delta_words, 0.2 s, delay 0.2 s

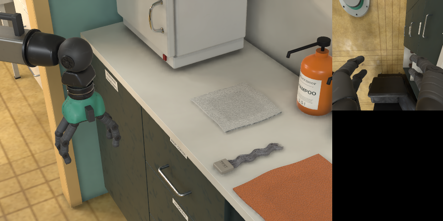R -212 807 1027, 0 100 0, 88 0 47, 104, tips 18 -60 147, 18 60 147, -18 60 147, -18 -60 147. Camera 1855, -2 57 82, 100 4 0

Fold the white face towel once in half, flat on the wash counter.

R right 46 away 90 tipaway 0 close 26t500510500i500482500m500482500r500518500
